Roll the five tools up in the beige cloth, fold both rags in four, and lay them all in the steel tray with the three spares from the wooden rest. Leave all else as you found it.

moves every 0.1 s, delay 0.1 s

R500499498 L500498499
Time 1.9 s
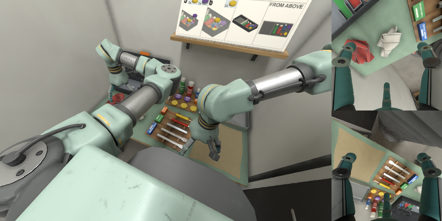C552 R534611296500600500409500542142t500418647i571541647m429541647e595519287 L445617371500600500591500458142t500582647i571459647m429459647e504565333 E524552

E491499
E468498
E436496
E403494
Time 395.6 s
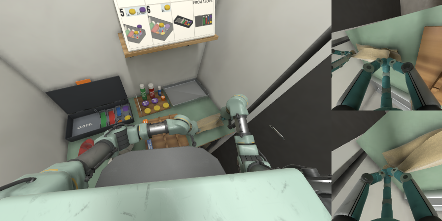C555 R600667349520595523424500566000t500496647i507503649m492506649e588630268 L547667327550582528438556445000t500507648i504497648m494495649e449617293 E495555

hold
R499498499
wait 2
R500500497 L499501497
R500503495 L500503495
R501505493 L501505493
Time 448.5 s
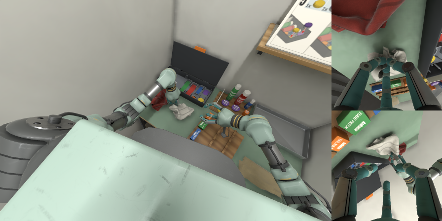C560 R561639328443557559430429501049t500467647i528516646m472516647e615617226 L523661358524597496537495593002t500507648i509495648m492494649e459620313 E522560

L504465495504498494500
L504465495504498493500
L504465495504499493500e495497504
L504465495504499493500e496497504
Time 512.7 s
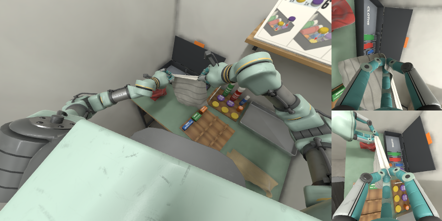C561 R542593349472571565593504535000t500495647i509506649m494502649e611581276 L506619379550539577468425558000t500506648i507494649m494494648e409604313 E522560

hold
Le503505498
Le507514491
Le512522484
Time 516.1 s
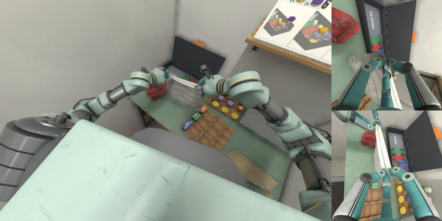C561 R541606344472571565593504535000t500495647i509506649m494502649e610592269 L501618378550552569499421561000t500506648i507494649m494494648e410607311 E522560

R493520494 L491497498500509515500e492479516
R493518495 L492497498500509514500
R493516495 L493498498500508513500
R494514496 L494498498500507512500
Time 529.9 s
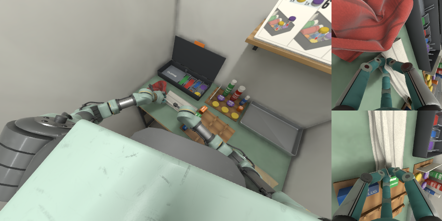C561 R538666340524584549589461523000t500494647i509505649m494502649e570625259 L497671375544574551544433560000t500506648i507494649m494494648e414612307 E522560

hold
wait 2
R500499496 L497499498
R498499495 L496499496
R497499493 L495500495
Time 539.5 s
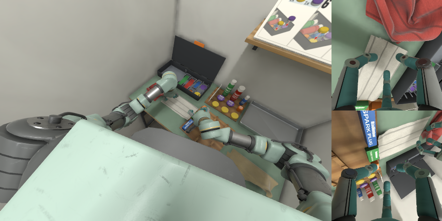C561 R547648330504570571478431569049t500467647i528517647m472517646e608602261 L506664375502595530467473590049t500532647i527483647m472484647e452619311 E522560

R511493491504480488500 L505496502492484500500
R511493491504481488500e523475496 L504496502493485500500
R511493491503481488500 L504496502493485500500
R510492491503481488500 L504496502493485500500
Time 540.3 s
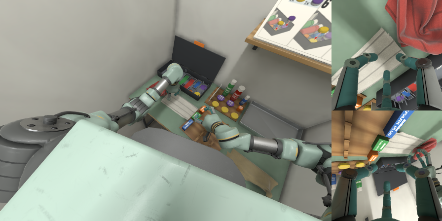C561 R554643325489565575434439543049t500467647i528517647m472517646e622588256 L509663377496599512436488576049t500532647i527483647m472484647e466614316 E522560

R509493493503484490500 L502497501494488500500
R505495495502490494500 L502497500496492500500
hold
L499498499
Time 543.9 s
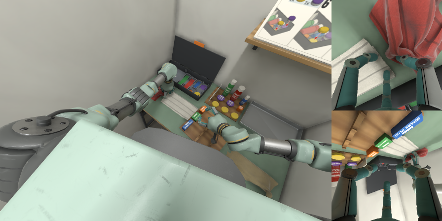C561 R556642324483564575421445529049t500467647i528517647m472517646e627581254 L500673388492599507427490567049t500532647i527483647m472484647e467605324 E522560

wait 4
L500498498
hold
hold
hold
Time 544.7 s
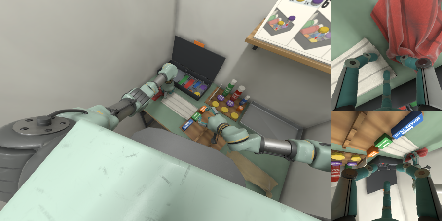C561 R556642324483564575421445529049t500467647i528517647m472517646e627581254 L501673387492599507427490567049t500532647i527483647m472484647e467605324 E522560

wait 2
L497499500496500496500
L495499502493500493500
L491499505493500493500
L490499506496500495500
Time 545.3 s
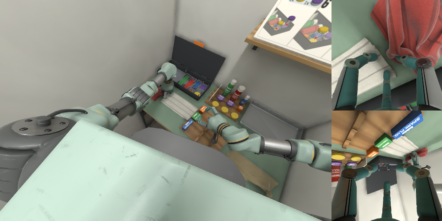C561 R556642324483564575421445529049t500467647i528517647m472517646e627581254 L500674388495600504426494567049t500532647i527483647m472484647e467604325 E522560

L489498507
L489498507
L489498508
L489498508
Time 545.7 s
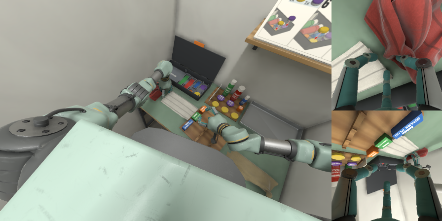C561 R556642324483564575421445529049t500467647i528517647m472517646e627581254 L497674390500600500426500567049t500532647i527483647m472484647e466601328 E522560

L488498507
L489497506
L493493503502500502500
L498489499504500504500
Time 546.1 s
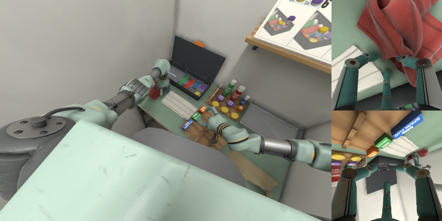C561 R556642324483564575421445529049t500467647i528517647m472517646e627581254 L494674393500600500426500567049t500532647i527483647m472484647e466598330 E522560

L501486495505500506500
L504485493506500506500
L506488491504500505500
L509494489
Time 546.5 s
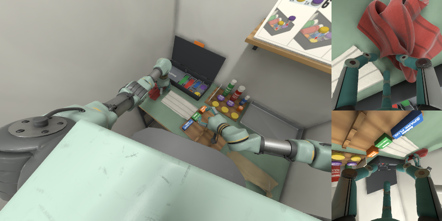C561 R556642323483564575421445529049t500467647i528517647m472517646e627581254 L494671393494600505426492567049t500532647i527483647m472484647e465601328 E522560

L511498488501500501500
L511500487
L511500487
L511500487
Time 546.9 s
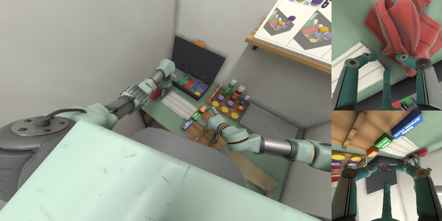C561 R556642324483564575421445529049t500467647i528517647m472517646e627581254 L498670390492599507427489567049t500532647i527483647m472484647e466604325 E522560

L509503490
L506505493
L503507495
L501507496
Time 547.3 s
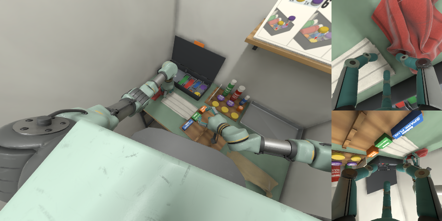C561 R556642324483564575421445529049t500467647i528517647m472517646e627581254 L500671387492599507427489567049t500532647i527483647m472484647e467606324 E522560

L500505497
hold
hold
hold
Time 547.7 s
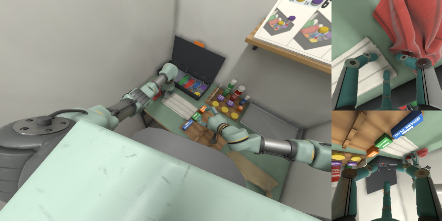C561 R556642324483564575421445529049t500467647i528517647m472517646e627581254 L501673387492599507427489567049t500532647i527483647m472484647e467606323 E522560

L499500499
L500501498
L500502498
L500502498t500495500i496503500m504502500
L500501498t500494500i495503500m505503500
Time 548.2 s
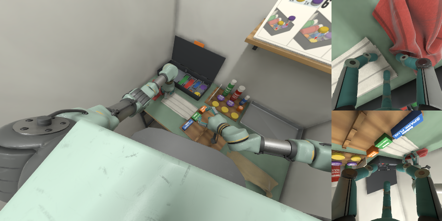C561 R556642324483564575421445529049t500467647i528517647m472517646e627581254 L501674387492599507427489567048t500532647i527484647m472484647e468606323 E522560

L500501497t500494500
L500501497t500494500i495503500m505502500
L500501497t500494500i495503500m505502500
L500501496t500494500i495502500m505502500
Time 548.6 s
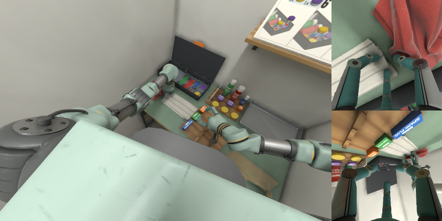C561 R556642324483564575421445529049t500467647i528517647m472517646e627581254 L502674387492599507427489567037t500526647i523487647m477487647e468606324 E522560

L500501496t500494500i495502500m504502500
L500501496t500494500i495502500m504502500
L500500496t500494500i496502500m504502500
L500500496t500494499i496502500m504502500
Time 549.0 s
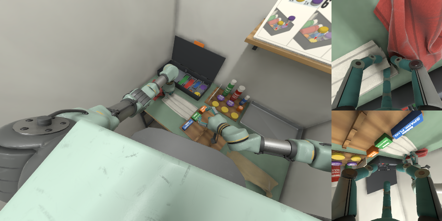C561 R556642324483564575421445529049t500467647i528517647m472517646e627581254 L502674386492599507427489567024t500518647i518491646m481490646e468606323 E522560

L500500496t500494499i496502500m504502500
L501500496t500495500i495502500m504502500
Lt500496500i495502500m505502500
L501501496t500495500i494502500m505502500
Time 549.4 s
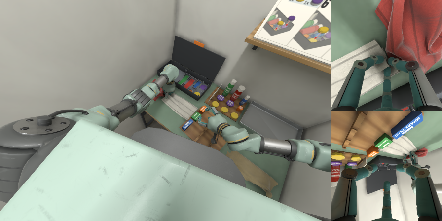C561 R556642324483564575421445529049t500467647i528517647m472517646e627581254 L502674386492599507427489567015t500511646i515493647m484492647e468606323 E522560

Lt500494500i493502500m506502500
L501501496i497499499m502500499
L501502496t500493499
Lt500492498
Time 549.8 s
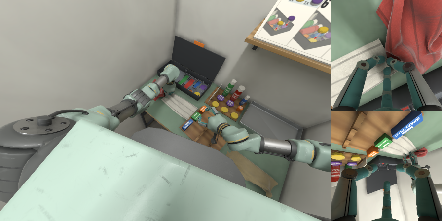C561 R556642324483564575421445529049t500467647i528517647m472517646e627581254 L503674386492599507427489567009t500508648i513495648m486493647e469606323 E522560

Lt500492496i489504495m510505496
Lt500484489i476512486m522513487
Lt500476481i466518474m532519476
Lt500474480i466519472m531519474
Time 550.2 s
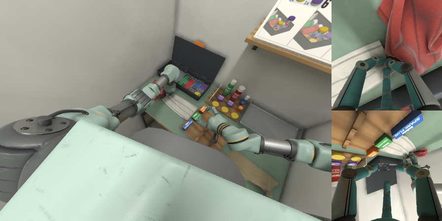C561 R556642324483564575421445529049t500467647i528517647m472517646e627581254 L503674385492599508427489567004t500504647i511494646m490493646e469606323 E522560

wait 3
L500496496
L501491495
L501487495
L502484495
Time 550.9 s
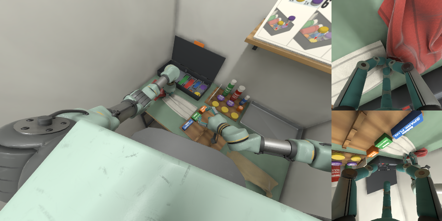C561 R556642324483564575421445529049t500467647i528517647m472517646e627581254 L504674385492599507427489567002t500504646i510495646m491494645e469607322 E522560

L502484496
L502483496
L502483496
L502484496
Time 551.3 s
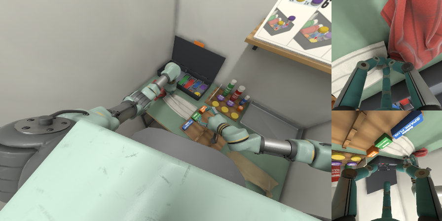C561 R556642324483564575421445529049t500467647i528517647m472517646e627581254 L505669384492599507427489567002t500505646i510495646m491494645e468608321 E522560

L502484496
L502485496
L501488497
hold
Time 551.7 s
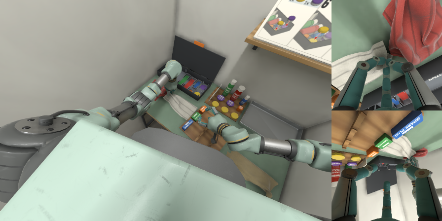C561 R556642324483564575421445529049t500467647i528517647m472517646e627581254 L506664383492599507427489567002t500504646i510495646m491494645e469608321 E522560

L499496498
hold
hold
hold
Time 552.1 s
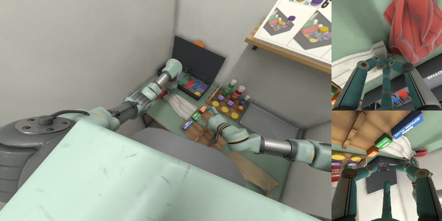C561 R556642324483564575421445529049t500467647i528517647m472517646e627581254 L506663382492599507427489567002t500505646i510495646m491494645e469608321 E522560

hold
L501492496502500495500
L503485494504499490500
L504480492505498485500
L504478492506498484500
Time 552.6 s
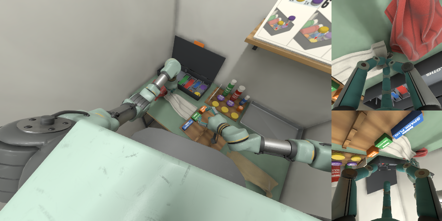C561 R556642324483564575421445529049t500467647i528517647m472517646e627581254 L507661382498600510426492566002t500504646i510495646m491494645e467610319 E522560

L504478491506498483500
L504478492506498484500
L504478492506498484500
L504478492506499484500
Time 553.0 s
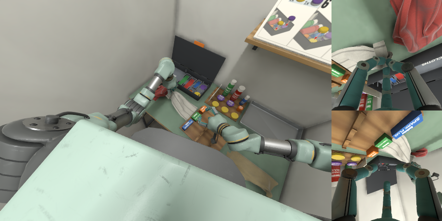C561 R556642324483564575421445529049t500467647i528517647m472517646e627581254 L509654380516597517424502564002t500504646i510495646m492494645e461616314 E522560

L504479491506499483500
L504479491507499483500
L504478492507498483500
L505478492506498484500e492511484
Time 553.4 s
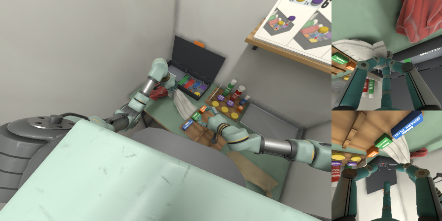C561 R556642324483564575421445529049t500467647i528517647m472517646e627581254 L511646377536590525424512564002t500504646i510495646m492494645e454621308 E522560

L504475492502494485500
L504472493497491486500
L503469494494488487500
L503468494493487488500
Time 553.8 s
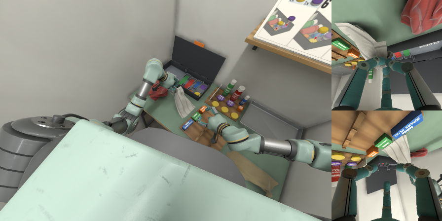C561 R556642324483564575421445529049t500467647i528517647m472517646e627581254 L513639375547584529422523559001t500504646i510495646m492494645e454623305 E522560

L502467494492487488500e508498503
L502467493492487488500
L502467493492487488500
L503467493492486488500
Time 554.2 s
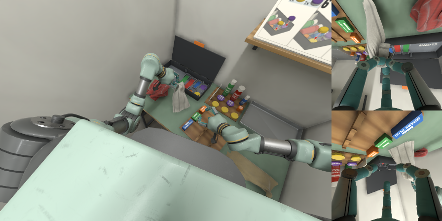C561 R556642324483564575421445529049t500467647i528517647m472517646e627581254 L514628373554579529419539544001t500504646i510496646m492494645e455623306 E522560

L503467494492486488500
L503468494492486488500e507496505
L502468494492487488500e508496505
L502469493492487489500
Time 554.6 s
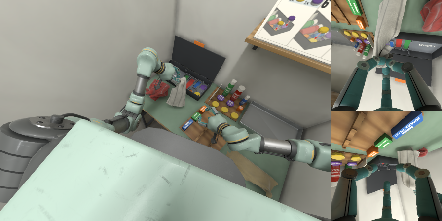C561 R556642324483564575421445529049t500467647i528517647m472517646e627581254 L516618372559574531419553527001t500504646i510496646m492494645e456622307 E522560

L501474495490486490500
L501481496488485491500
L500487498487484492500
L500489498486484492500e506496504
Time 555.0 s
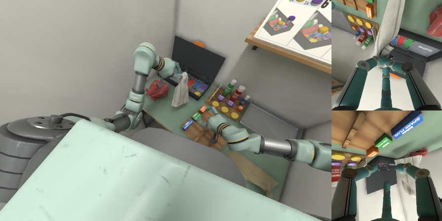C561 R556642324483564575421445529049t500467647i528517647m472517646e627581254 L516610370562571533423564507001t500504646i510496646m493493645e458620309 E522560

L499490498486484492500
L500490498486484492500
L500490497486484492500
L499490498486483493500
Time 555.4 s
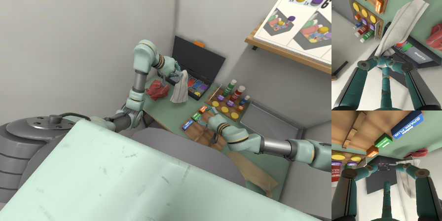C561 R556642324483564575421445529049t500467647i528517647m472517646e627581254 L517608370563571533430570483001t500504646i510496646m493493645e458619310 E522560

L499490498485483493500
L499489498485484492500e503495506
L500489498485484492500
L500490498486484492500
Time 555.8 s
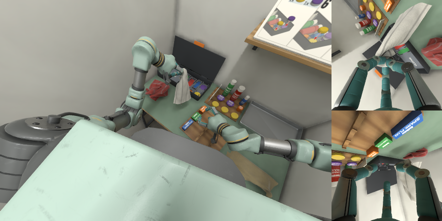C561 R556642324483564575421445529049t500467647i528517647m472517646e627581254 L517605370562571533441570459001t500504646i511497646m493493645e458618312 E522560

L500490498486484493500
L500490498486484493500
L500489498486484492500t500475482
L499489498486484492500m526520476e501495506
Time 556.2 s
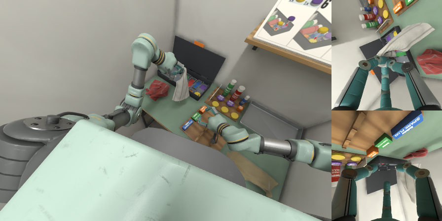C561 R556642324483564575421445529049t500467647i528517647m472517646e627581254 L517602369562571533456566439000t500503645i510499646m494492644e457616314 E522560

L499490497486484492500
L499490497485484492500
L500490497485484492500
L500490498485483493500
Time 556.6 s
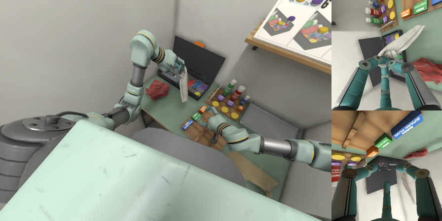C561 R556642324483564575421445529049t500467647i528517647m472517646e627581254 L517599369563571532477556421000t500503645i510500646m495491644e456614317 E522560

L500489498486483493500e499493508
L499490498486483493500e499494507
L500490498486484492500e499494506
L500490498486484492500e498493507
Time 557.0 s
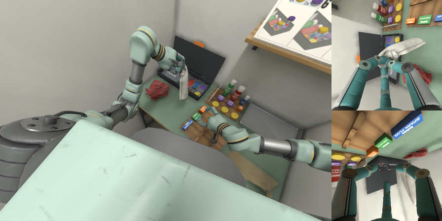C561 R556642324483564575421445529049t500467647i528517647m472517646e627581254 L517596369562571533495545411000t500503645i510500646m496490644e455612319 E522560

L500489498486484492500m523521477e497493508
L499490497486484492500t500477483e497493507
L499490497485484492500e497493507
L499490498486485493500
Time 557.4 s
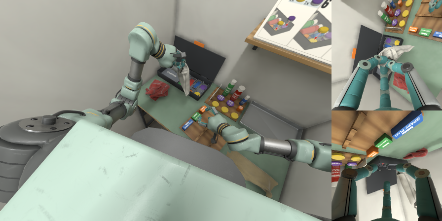C561 R556642324483564575421445529049t500467647i528517647m472517646e627581254 L517593368563571533515530406000t500502645i511501646m498490643e453610321 E522560

L499492498490489495500
hold
hold
L500498499
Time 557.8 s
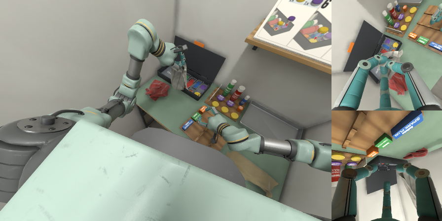C561 R556642324483564575421445529049t500467647i528517647m472517646e627581254 L517592368563571532528519406000t500502645i511501646m498490643e451608323 E522560

hold
hold
hold
hold
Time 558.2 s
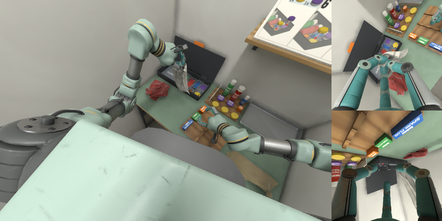C561 R556642324483564575421445529049t500467647i528517647m472517646e627581254 L518592368563571532528518406000t500502645i511501646m498490643e452608323 E522560

hold
hold
hold
hold
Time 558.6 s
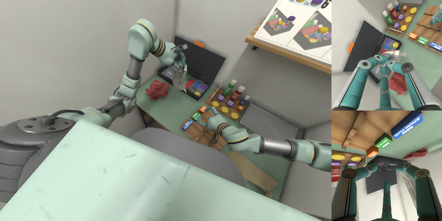C561 R556642324483564575421445529049t500467647i528517647m472517646e627581254 L518592368563571532528519406000t500502645i511501646m498490643e452608323 E522560

hold
hold
hold
hold
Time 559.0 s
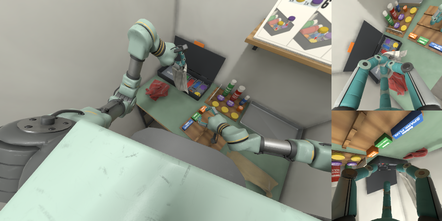C561 R556642324483564575421445529049t500467647i528517647m472517646e627581254 L518592368563571532528519406000t500502645i511501646m498490643e452608323 E522560

hold
hold
hold
hold
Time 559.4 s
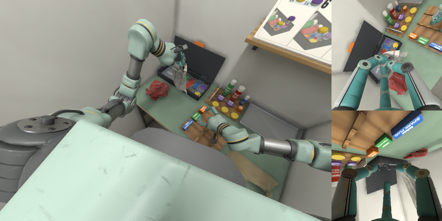C561 R556642324483564575421445529049t500467647i528517647m472517646e627581254 L518592368563571532528519406000t500502645i511501646m498490643e452608323 E522560

hold
hold
hold
hold
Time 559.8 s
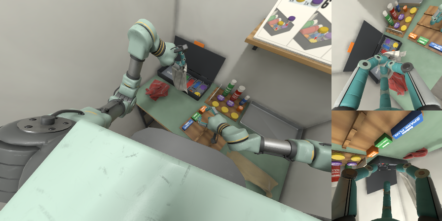C561 R556642324483564575421445529049t500467647i528517647m472517646e627581254 L518592368563571532528519406000t500502645i511501646m498490643e452608323 E522560

hold
hold
hold
hold
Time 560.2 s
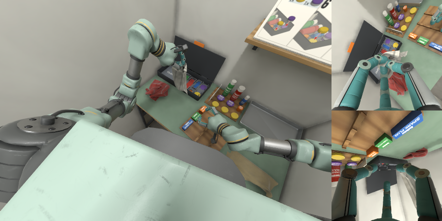C561 R556642324483564575421445529049t500467647i528517647m472517646e627581254 L518592368563571532528519406000t500502645i511501646m498490643e452608323 E522560

hold
hold
hold
hold
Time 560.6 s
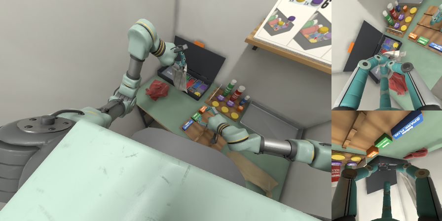C561 R556642324483564575421445529049t500467647i528517647m472517646e627581254 L518592368563571532528519406000t500502645i511501646m498490643e452608323 E522560

hold
hold
hold
hold
